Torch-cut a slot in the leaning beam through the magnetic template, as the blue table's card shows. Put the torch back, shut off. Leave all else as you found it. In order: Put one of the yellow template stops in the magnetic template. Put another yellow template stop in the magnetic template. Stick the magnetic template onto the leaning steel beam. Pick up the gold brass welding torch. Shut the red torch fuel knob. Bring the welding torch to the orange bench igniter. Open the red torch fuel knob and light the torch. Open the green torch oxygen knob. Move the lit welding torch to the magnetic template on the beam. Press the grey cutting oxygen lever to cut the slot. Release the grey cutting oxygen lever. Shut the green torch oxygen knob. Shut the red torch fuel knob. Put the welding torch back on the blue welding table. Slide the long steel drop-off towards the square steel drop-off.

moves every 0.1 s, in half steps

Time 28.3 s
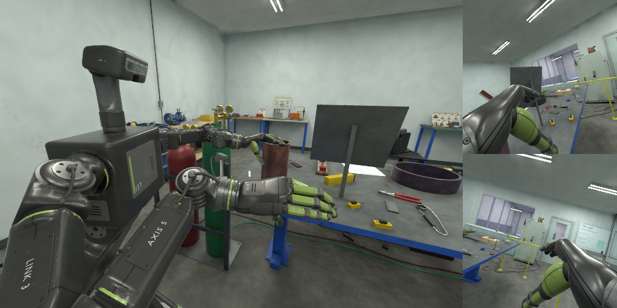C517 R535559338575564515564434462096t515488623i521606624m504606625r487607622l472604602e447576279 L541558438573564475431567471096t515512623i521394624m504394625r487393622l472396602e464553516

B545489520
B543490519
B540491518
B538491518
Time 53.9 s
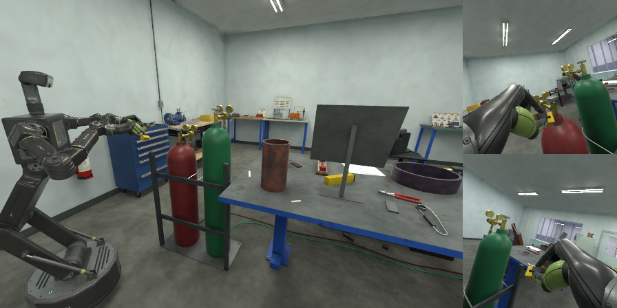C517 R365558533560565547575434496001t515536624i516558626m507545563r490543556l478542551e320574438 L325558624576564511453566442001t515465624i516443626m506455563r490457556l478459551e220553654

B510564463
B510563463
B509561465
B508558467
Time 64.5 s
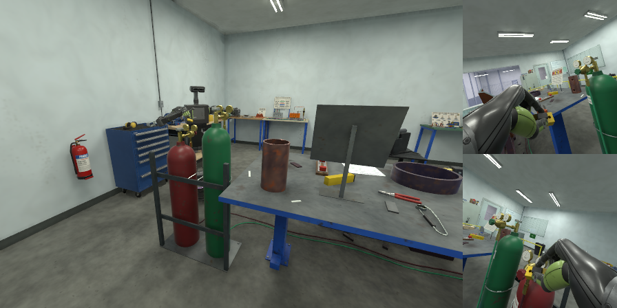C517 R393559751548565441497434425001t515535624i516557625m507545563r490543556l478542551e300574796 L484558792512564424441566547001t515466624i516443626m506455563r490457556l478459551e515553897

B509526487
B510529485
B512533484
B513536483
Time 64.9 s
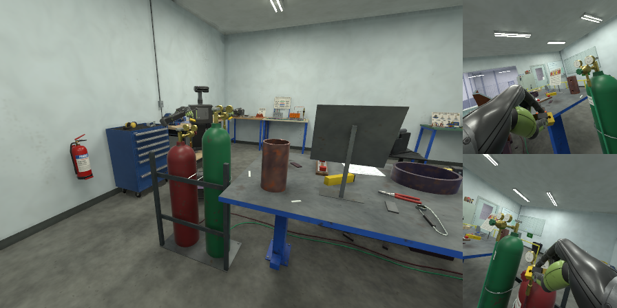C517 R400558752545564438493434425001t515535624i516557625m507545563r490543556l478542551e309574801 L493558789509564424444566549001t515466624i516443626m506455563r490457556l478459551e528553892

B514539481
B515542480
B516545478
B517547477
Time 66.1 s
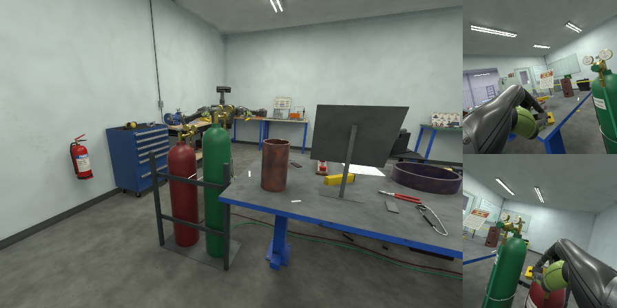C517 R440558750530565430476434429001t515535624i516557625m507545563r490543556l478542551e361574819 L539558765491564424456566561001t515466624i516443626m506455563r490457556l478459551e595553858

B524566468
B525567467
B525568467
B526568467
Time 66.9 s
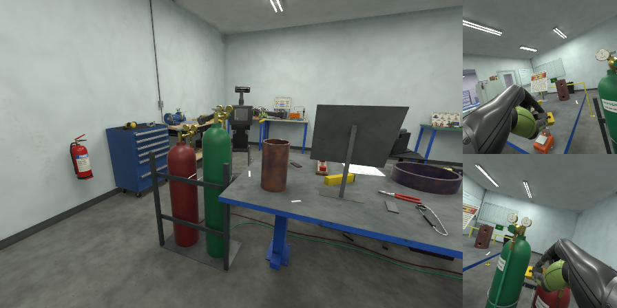C517 R474558741515565425462434435001t515535624i516557625m507545563r490543556l478542551e409574825 L573558736476564427470566569001t515466624i516443626m506455563r490457556l478459551e647553816

B525569466
B525569467
B526569467
B526568467
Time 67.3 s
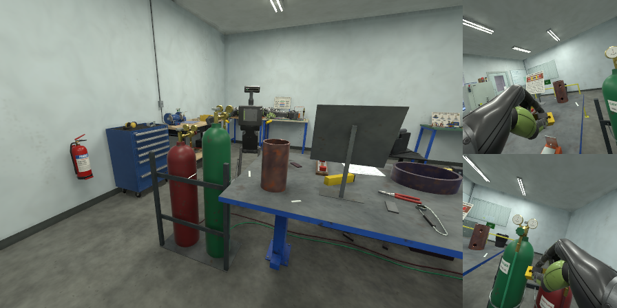C517 R490558735507564424456434440001t515535624i516557625m507545563r490543556l478542551e434574824 L589558719469564430477566571001t515466624i516443626m506455563r490457556l478459551e670553791

B525566467
B524565467
B524565468
B524564469
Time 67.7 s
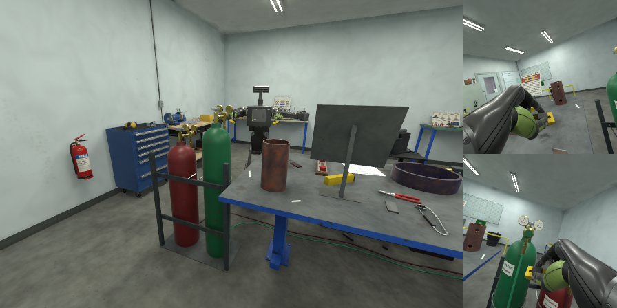C517 R502558728501565424451434444001t515535624i516557625m507545563r490543556l478542551e458574821 L599558704463564433483566573001t515466624i516443626m506455563r490457556l478459551e689553765

B523561470
B522559471
B521558472
B520555473
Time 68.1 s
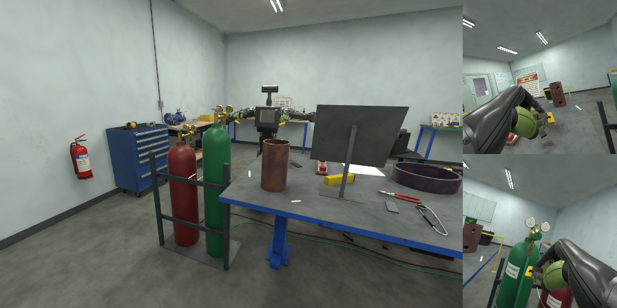C517 R516558718493565424446434449001t515535624i516557625m507545563r490543556l478542551e479574816 L610559684456564437490566574001t515466624i516443626m506455563r490457556l478459551e704553740

B520554474
B519551475
B518549476
B517546477
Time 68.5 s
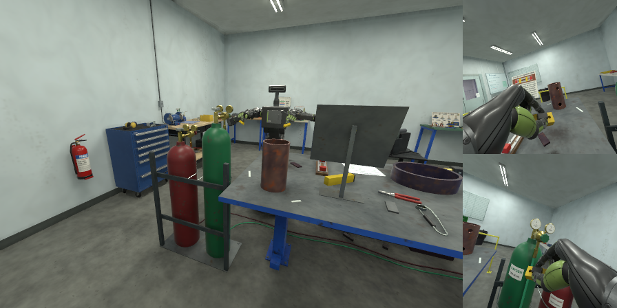C517 R525558711488565425442434452001t515535624i516557625m507545563r490543556l478542551e496574811 L617559671452564440495566575001t515466624i516443626m506455563r490457556l478459551e715553718

B516544479
B514540480
B513537482
B512534484
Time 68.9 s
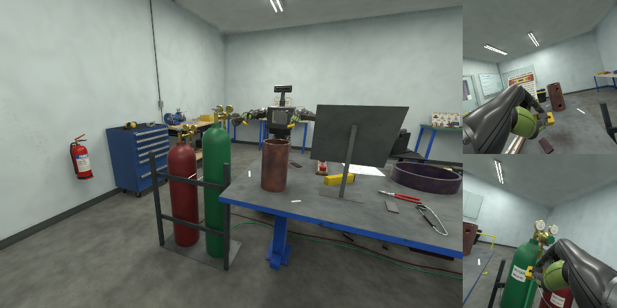C517 R533558703483565426439434456001t515535624i516557625m507545563r490543556l478542551e510574805 L622558657448564444500566575001t515466624i516443626m506455563r490457556l478459551e723553699

B511531485
B510528486
B509524488
B507521490
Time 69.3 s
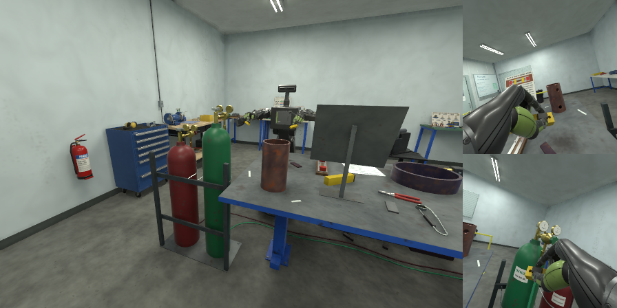C517 R538558698480565426438434459001t515535624i516557625m507545563r490543556l478542551e519574801 L625559649446564446503566575001t515466624i516443626m506455563r490457556l478459551e727553686

B506517492
B505513494
B504510495
B502507496
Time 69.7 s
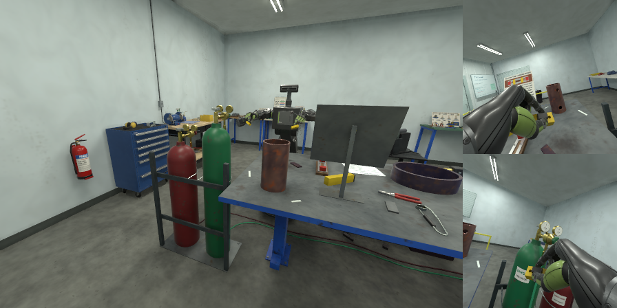C517 R540558696479565427437434460001t515535624i516557625m507545563r490543556l478542551e524574799 L626558645445564447505566575001t515466624i516443626m506455563r490457556l478459551e729553679

hold
hold
hold
hold
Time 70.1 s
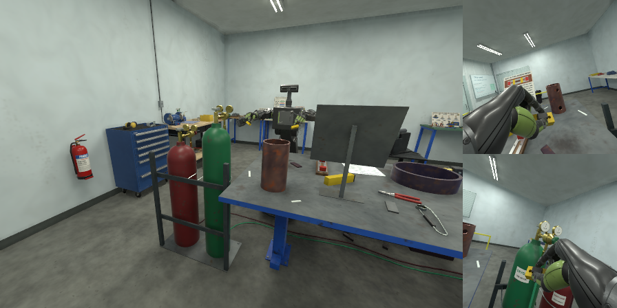C517 R540558696479565427437434460001t515535624i516557625m507545563r490543556l478542551e524574799 L626558645445564447505566575001t515466624i516443626m506455563r490457556l478459551e729553678

hold
hold
hold
hold
hold
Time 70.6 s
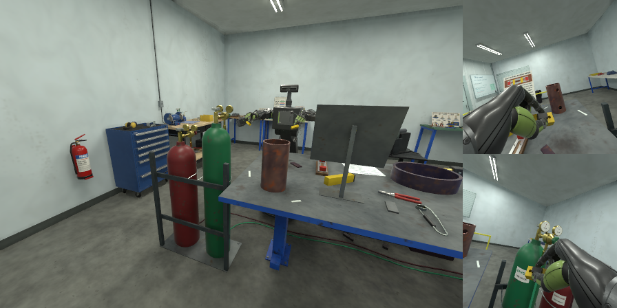C517 R540558696479565427437434460001t515535624i516557625m507545563r490543556l478542551e524574799 L626558645445564447505566575001t515466624i516443626m506455563r490457556l478459551e729553678

B502500502
B509502511
B520505525
B531507538
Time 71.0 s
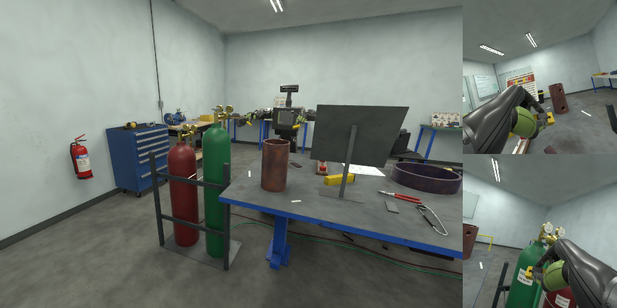C517 R542558690481564426438433458001t515535624i516557625m507545563r490543556l478542551e523574790 L630558642447564444502567574001t515466624i516443626m506455563r490457556l478459551e732553677

B540510549
B547512558
B550513562
B551513563
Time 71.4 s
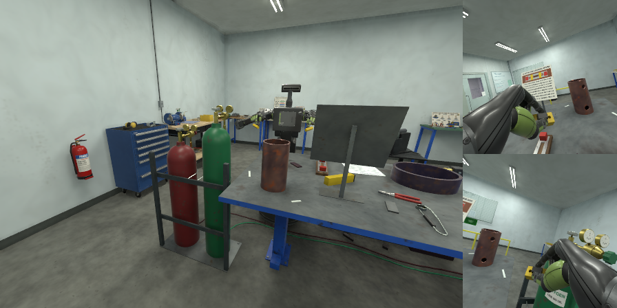C517 R552559657492565424445434449001t515535624i516557625m507545563r490543556l478542551e519574749 L645559622455564438492566574001t515466624i516443626m506455563r490457556l478459551e744553673

B548513560
B542511553
B534509543
B525506531
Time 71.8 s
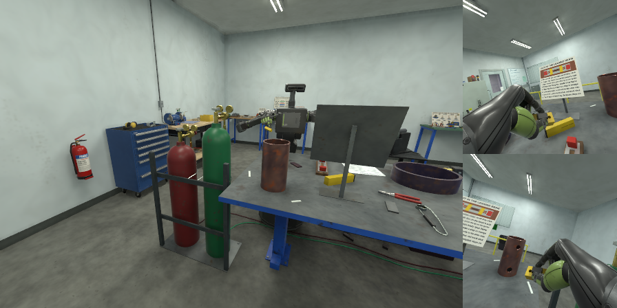C517 R571559621505565424454434441001t515535624i516557625m507545563r490543556l478542551e521574710 L669559603466564431479566572001t515466624i516443626m506455563r490457556l478459551e756553671

B514503517
hold
hold
hold
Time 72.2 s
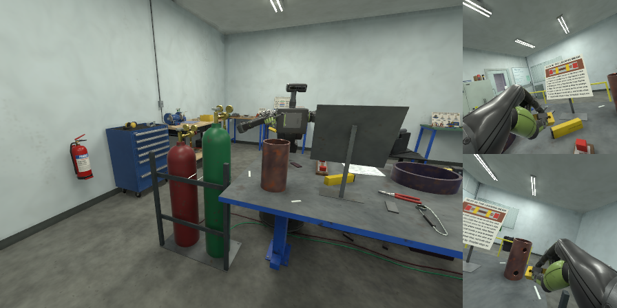C517 R577558614508564424457434439001t515535624i516557625m507545563r490543556l478542551e522573703 L676558600469564430476566571001t515466624i516443626m506455563r490457556l478459551e758553671

hold
hold
hold
hold
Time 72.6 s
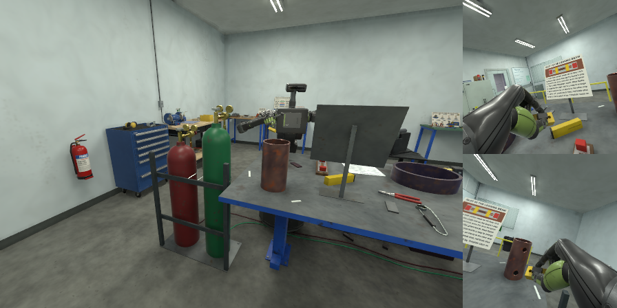C517 R576559613508565424457434439001t515535624i516557625m507545563r490543556l478542551e523574702 L675559599470564430476566571001t515466624i516443626m506455563r490457556l478459551e758553670

hold
hold
hold
L498514497508508502500t504470487
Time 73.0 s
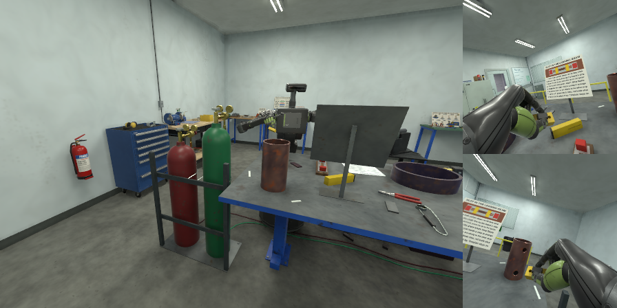C517 R576558614508565424457434439001t515535624i516557625m507545563r490543556l478542551e523574702 L675558600470564430476566571001t515466624i516443626m506455563r490457556l478459551e758553670

L494530490517516506500
L495540487521522509500
L495544487524526509500
L494548485526526508500
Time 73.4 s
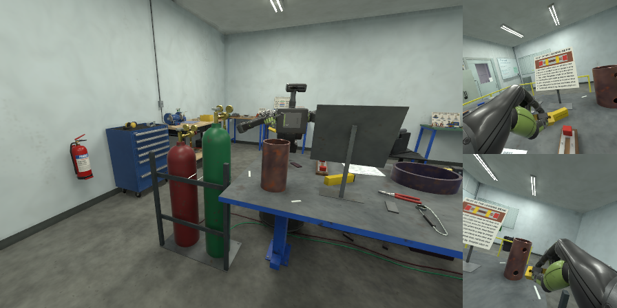C517 R576558614508565424457434439001t515535624i516557625m507545563r490543556l478542551e523574702 L673567597456572446484553583002t516466624i516443625m506455563r490457556l478459551e761554674

L492546486526526508500
L491548484526526508500
L491548484526526508500
L491548484527526510500e495490491
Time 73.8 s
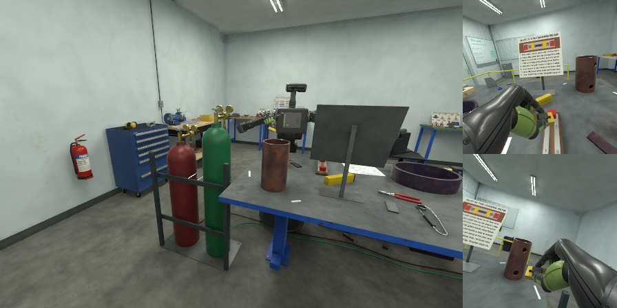C517 R576558614508565424457434439001t515535624i516557625m507545563r490543556l478542551e523574702 L671579594443577471499535594002t516466624i516443625m506455563r490457556l478459551e762554675

L491546484526526508500e487482482
L492544486523524508500
L492542486523522508500
L492540486521522509500e476518474
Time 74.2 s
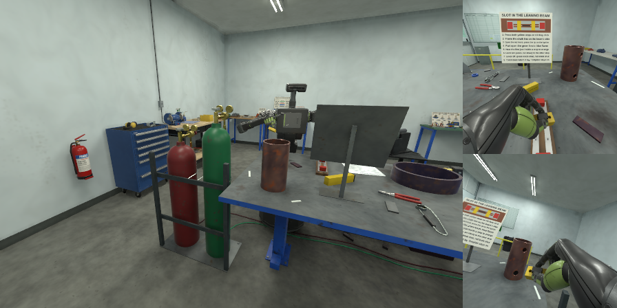C517 R576558614508565424457434439001t515535624i516557625m507545563r490543556l478542551e523574702 L669589592436576493513520597002t516466624i516443625m506455563r490457556l478459551e758551671

L490538487521522509500
L491536492518520508500
L492528493515516505500
L494522494512512505500
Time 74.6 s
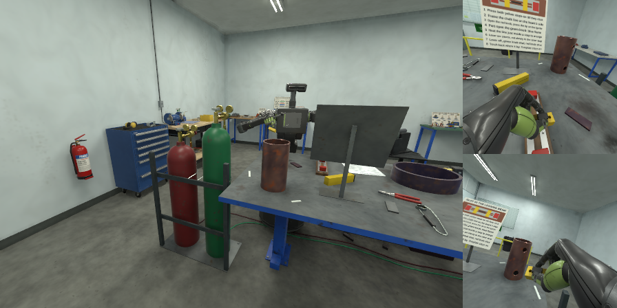C517 R576558614508565424457434439001t515535624i516557625m507545563r490543556l478542551e523573703 L668598589432571516527505596002t516466624i516443625m506455563r490457556l478459551e753559666

L495518496509510504500
L497510499505506501500
hold
hold
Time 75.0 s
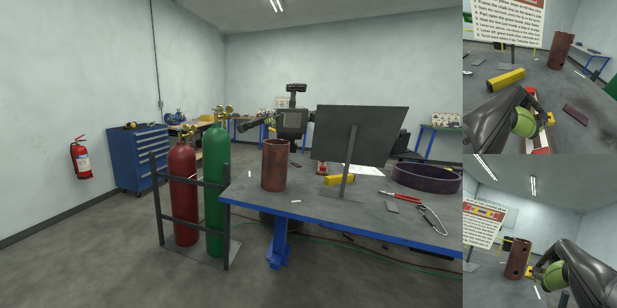C517 R576558614508565424457434439001t515535624i516557625m507545563r490543556l478542551e523573703 L667601588432569522532501595002t516466624i516443625m506455563r490457556l478459551e750562664

L500498504500500500500
hold
L501504502500502500500
L502522499
L503538498499502498500
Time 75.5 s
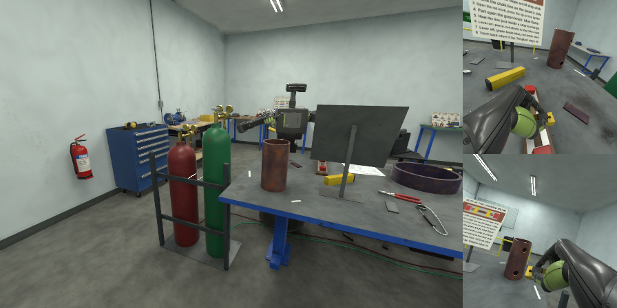C517 R576558614508565424457434439001t515535624i516557625m507545563r490543556l478542551e523573703 L667603588432569523533501594002t516466624i516443625m506455563r490457556l478459551e750563664

L503538498497502499500
L503532501
L502526503
L499516503
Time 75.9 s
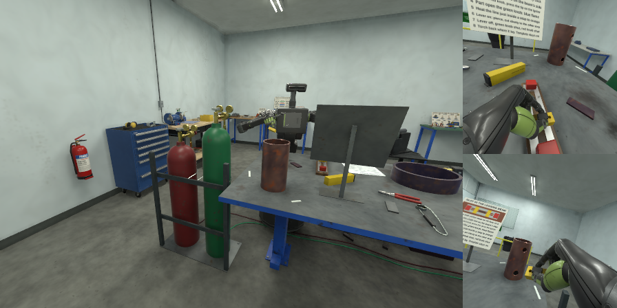C517 R576558614508565424457434439001t515535624i516557625m507545563r490543556l478542551e523573703 L668611588432570523534502594002t516466624i516443625m506455563r490457556l478459551e748568664

hold
hold
hold
L501498502
L501502502501502497500
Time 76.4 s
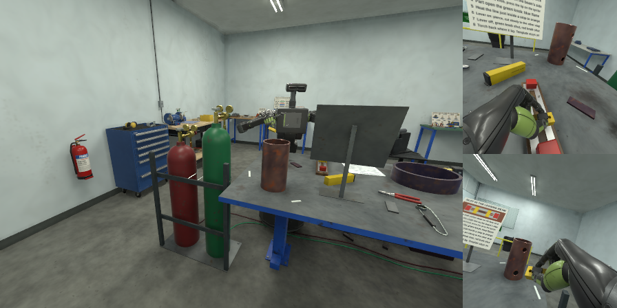C517 R576558614508565424457434439001t515535624i516557625m507545563r490543556l478542551e523573703 L668612588432570523534502594002t516466624i516443625m506455563r490457556l478459551e748568664

L501506502
L498506501
L499506503
L501506502
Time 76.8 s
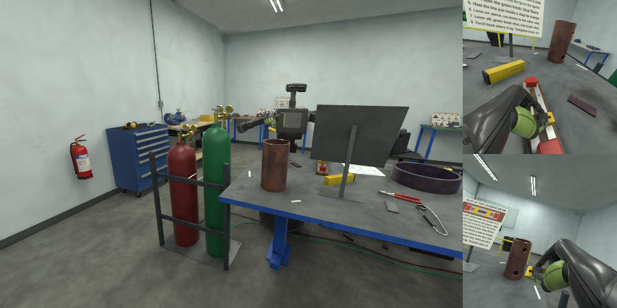C517 R576558614508565424457434439001t515535624i516557625m507545563r490543556l478542551e523573703 L668614588433570524535501594002t516466624i516443625m506455563r490457556l478459551e747569663

L501508502
L501508502
L501506502
hold
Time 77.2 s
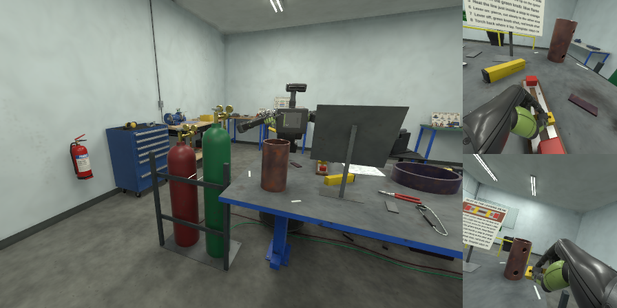C517 R576558614508565424457434439001t515535624i516557625m507545563r490543556l478542551e523573703 L668616588433570524535501594002t516466624i517444625m506455563r490457556l478459551e747570663

hold
L502504503
L502508503
L502512503
L500516504502500499500
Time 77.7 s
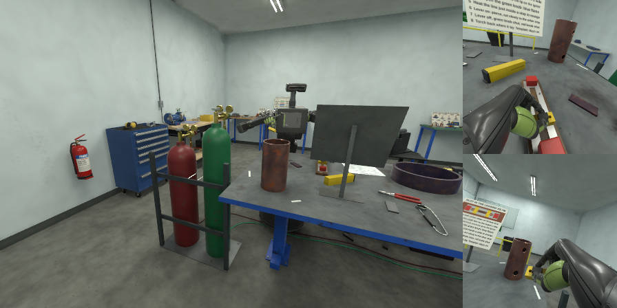C517 R576558614508564424457434439001t515535624i516557625m507545563r490543556l478542551e523573703 L668616588433570524535502594002t517466624i517444625m506455563r490457556l478459551e747571663

L500518504
L500518504
L500520504
hold
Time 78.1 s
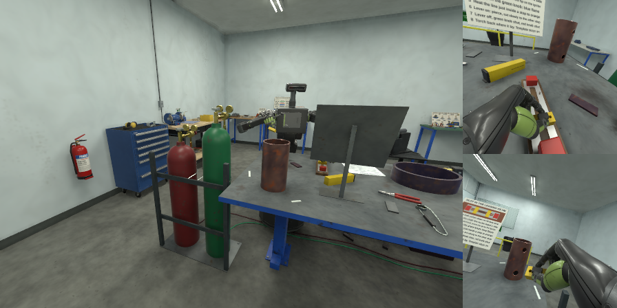C517 R576558614508565424457434439001t515535624i516557625m507545563r490543556l478542551e523574702 L668616588432570524535502594002t517467624i517444625m506455563r490457556l478459551e746571663

L500520504t500469486
hold
Lt502467484i506532482
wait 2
L500518504t501479492i503521491
L500516504t500496499i500504499
Lt500502500i500498500
L500512504t499504500i499496500
